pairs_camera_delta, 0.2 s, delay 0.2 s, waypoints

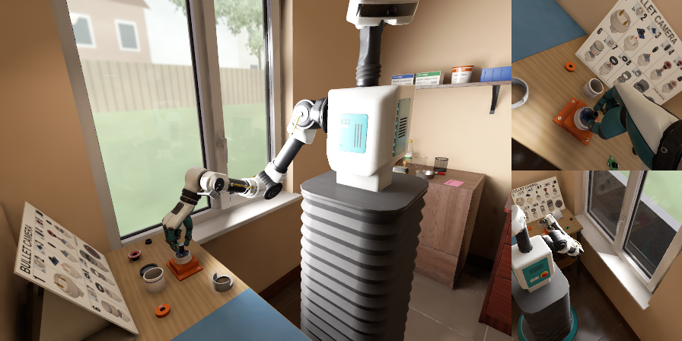R -239 239 780, 4 96 29, -66 24 -71, 11, tips 15 28 124, 15 66 125, 6 43 74, -10 40 64, -21 39 59. Base. Camera 520, -5 -96 -28

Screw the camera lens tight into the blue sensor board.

position x=+1 y=+0 z=-1 rotation rx=-1.5 ry=-25.3 rz=-7.9 grip=-1 thumb thumb_x=+0 thumb_y=+0 thumb_z=+0 index index_x=-1 index_y=+0 index_z=+0 middle middle_x=+0 middle_y=+0 middle_z=+0 ring ring_x=+0 ring_y=+0 ring_z=+2 little little_x=+0 little_y=+0 little_z=+1 | base forward=+0 left=+0 turn_left=+0.0
